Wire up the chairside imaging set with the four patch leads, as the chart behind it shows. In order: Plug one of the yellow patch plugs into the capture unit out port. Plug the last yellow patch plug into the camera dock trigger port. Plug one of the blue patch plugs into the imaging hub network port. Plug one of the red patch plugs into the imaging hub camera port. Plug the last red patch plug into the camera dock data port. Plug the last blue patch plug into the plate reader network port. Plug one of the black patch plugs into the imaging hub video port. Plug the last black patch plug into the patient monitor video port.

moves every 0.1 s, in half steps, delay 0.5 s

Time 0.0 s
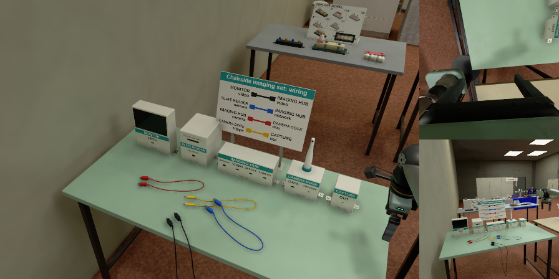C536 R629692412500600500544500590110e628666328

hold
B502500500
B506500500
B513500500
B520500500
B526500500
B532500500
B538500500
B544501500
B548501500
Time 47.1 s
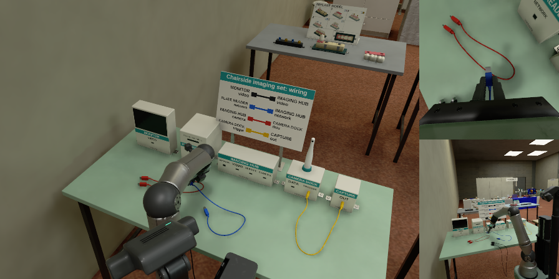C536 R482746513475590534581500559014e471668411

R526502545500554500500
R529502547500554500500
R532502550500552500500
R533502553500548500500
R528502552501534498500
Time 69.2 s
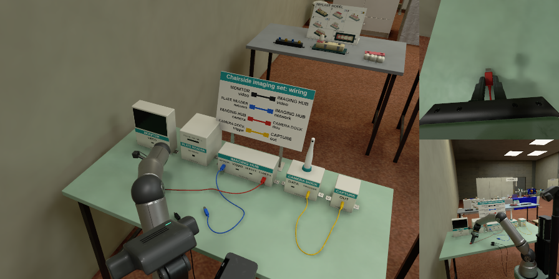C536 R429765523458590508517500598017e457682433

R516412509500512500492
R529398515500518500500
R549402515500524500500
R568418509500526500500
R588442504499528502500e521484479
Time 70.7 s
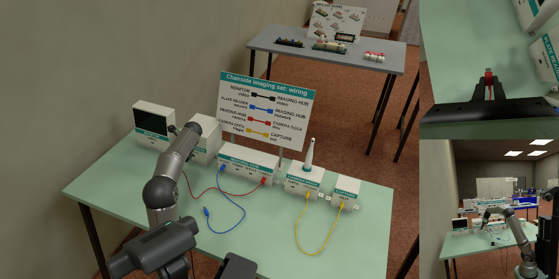C536 R468734524466590527562500578016e469672421

R601502474501538498500
R599502473500538500500
R599502470500536500500e508498496
R598502464500536500500
R596504460500536500500
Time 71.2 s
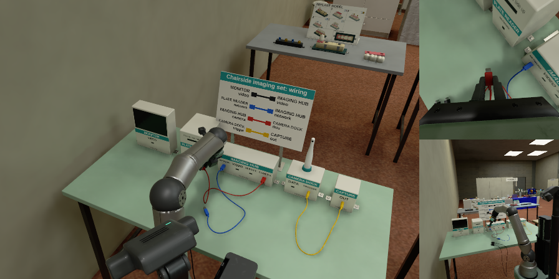C536 R497734521477590536585500553016e474670417

R598504457498536499500
R596502457498534499500
R597504459500534500500
R600504455501534498500
R601506457501532498500
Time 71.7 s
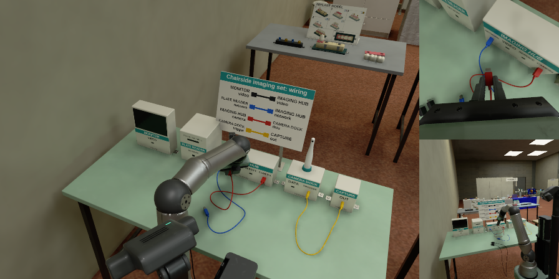C536 R524735512491590542598500520016e478669414

R603512461500530500500
R605526472500528500500
R601540487498526499500e533534563
R581562516498524499500e530544576
R554576544501520498500e527548576
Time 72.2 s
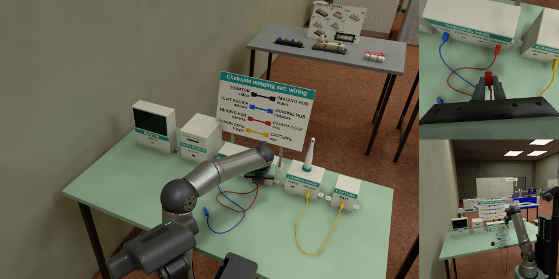C536 R552736500506590543599500486016e482669415

R536566552501512498500
R523544545
R509520527
hold
hold
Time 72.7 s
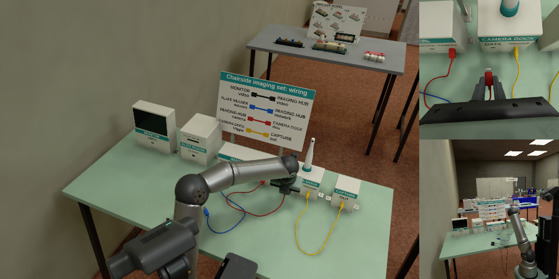C536 R579745496516590539592500461016e491677430

R500500500
R500500503
R507500510
R511500516
R511500516
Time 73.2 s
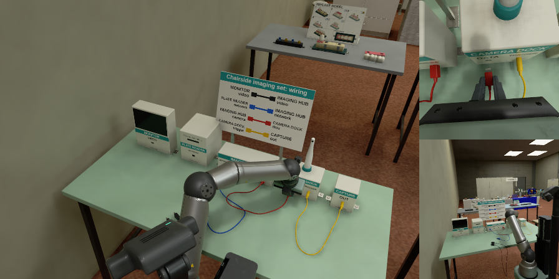C536 R584755505519590539590500456016e495685440

R506500512
R504502508
R504500508
R504498508503500500500
R506502509
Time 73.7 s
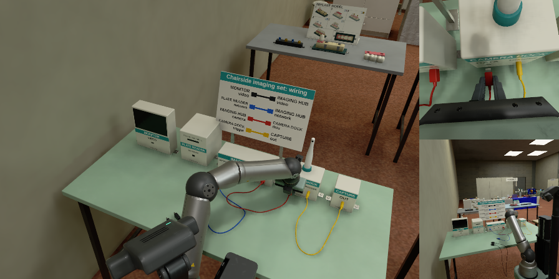C536 R586755507519590539590500456016e496686441

R504502511
R505502514504500498500
R506502515
R507502518
R507502518504500498500
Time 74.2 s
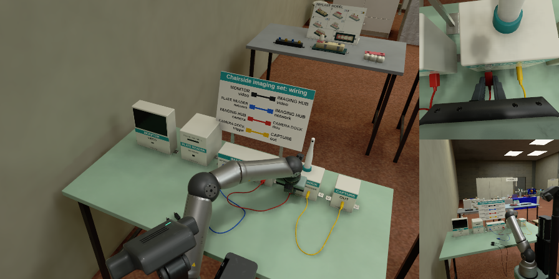C536 R587755509519590539590500456016e498687443

R507502518
hold
hold
R503502510
R499502502
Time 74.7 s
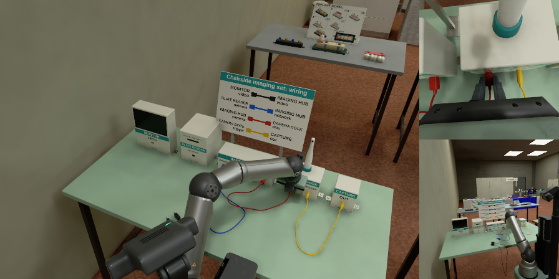C536 R588755511519590540590500456016e499688443

R498502499
R498502499501498498515
hold
hold
hold
